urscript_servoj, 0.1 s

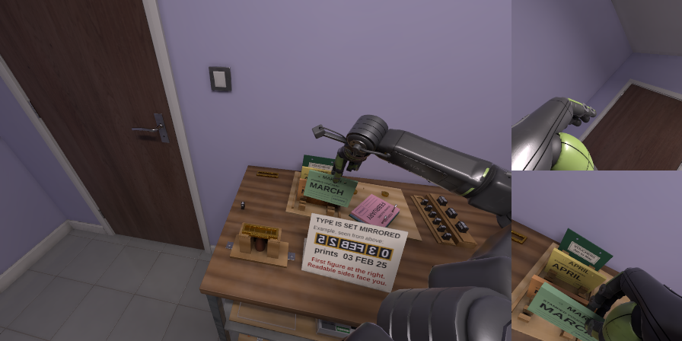R joints 116 98 -108 114 -122 84 -107, 384 -537 178, 3 7 -100, 57 -82 -4, 3, tips 15 37 124, 24 54 126, 6 55 125, -10 42 57, -22 41 51. L joints 20 37 58 140 69 -71 78, 342 378 493, 75 -65 12, -57 -73 -38, 96, tips 15 12 123, 21 -106 124, 4 -106 125, -13 -107 122, -28 -104 102. Torso joints 439. Base. Head -33 36. Camera 95 -48 574, 68 -44 -59, -54 -84 0
servoj([2.0240, 1.7029, -1.8807, 1.9829, -2.1260, 1.4703, -1.8744]) # right
rq_move(248) # right
set_thumb([0.015, 0.037, 0.124]) # right
set_index([0.024, 0.054, 0.126]) # right
set_middle([0.006, 0.055, 0.125]) # right
set_ring([-0.010, 0.042, 0.057]) # right
set_little([-0.022, 0.041, 0.051]) # right
servoj([0.3473, 0.6467, 1.0109, 2.4496, 1.2091, -1.2331, 1.3585]) # left
rq_move(0) # left
set_thumb([0.015, 0.012, 0.123]) # left
set_index([0.021, -0.106, 0.124]) # left
set_middle([0.004, -0.106, 0.125]) # left
set_ring([-0.013, -0.107, 0.122]) # left
set_little([-0.028, -0.104, 0.102]) # left
set_torso([0.439])
set_base([0.000, 0.000, 0.0000])
set_head([-0.5748, 0.6278])

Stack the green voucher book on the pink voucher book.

servoj([2.1109, 1.7995, -1.8111, 1.9386, -2.0010, 1.5732, -1.8075]) # right
rq_move(255) # right
set_thumb([0.017, 0.056, 0.117]) # right
set_index([0.021, 0.044, 0.122]) # right
set_middle([0.006, 0.047, 0.121]) # right
set_ring([-0.011, 0.042, 0.056]) # right
set_little([-0.022, 0.042, 0.051]) # right
set_base([0.000, 0.000, -0.0002])
set_head([-0.5720, 0.6265])
